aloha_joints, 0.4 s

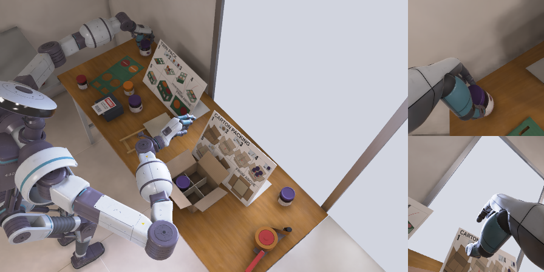R joints 106 68 -96 136 -20 -72 100, 713 -238 303, 82 -4 -57, 57 -3 82, 44, tips 22 14 153, 21 102 155, 8 54 93. L joints 92 46 -57 53 66 -54 4, 960 526 87, -1 0 -100, -100 -1 1, 37, tips 22 -19 153, 22 -99 155, 8 -55 87. Torso joints 435. Base. Camera 77 -1046 1828, 36 40 -84, 78 -62 5
[1.608, 0.796, -0.999, 0.929, 1.145, -0.939, 0.062, 0.31, 0.022, -0.019, 0.153, 0.022, -0.099, 0.155, 0.008, -0.055, 0.087, 1.848, 1.192, -1.677, 2.377, -0.353, -1.263, 1.740, 0.37, 0.022, 0.014, 0.153, 0.021, 0.102, 0.155, 0.008, 0.054, 0.093, 0.435, 0.000, 0.000, 0.000]

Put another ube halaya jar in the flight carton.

[1.610, 0.799, -0.998, 0.935, 1.144, -0.944, 0.066, 0.19, 0.024, -0.053, 0.145, 0.026, -0.064, 0.147, 0.008, -0.055, 0.080, 1.846, 1.201, -1.676, 2.378, -0.355, -1.256, 1.742, 0.37, 0.021, 0.014, 0.153, 0.021, 0.102, 0.155, 0.008, 0.054, 0.092, 0.435, 0.000, 0.000, 0.000]
